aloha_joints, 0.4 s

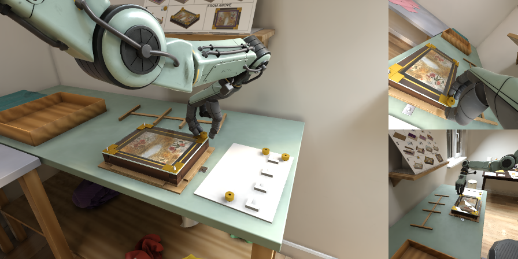R joints -9 40 47 37 -91 -99, 645 208 75, 0 0 -100, -29 96 0, 30, tips 19 31 148, 31 81 150, 8 80 150, -13 48 80. Torso joints 740. Base. Camera 242 -281 411, 53 71 -46, 79 -61 -3
[-0.153, 0.689, 0.814, 0.641, -1.596, -1.726, 0.26, 0.019, 0.031, 0.148, 0.031, 0.081, 0.150, 0.008, 0.080, 0.150, -0.013, 0.048, 0.080, 0.740, 0.000, 0.000, 0.000]

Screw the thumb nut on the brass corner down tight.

[-0.169, 0.783, 0.637, 0.615, -1.617, -1.881, 0.26, 0.019, 0.031, 0.148, 0.031, 0.081, 0.150, 0.008, 0.081, 0.150, -0.013, 0.048, 0.080, 0.740, 0.000, 0.000, 0.000]
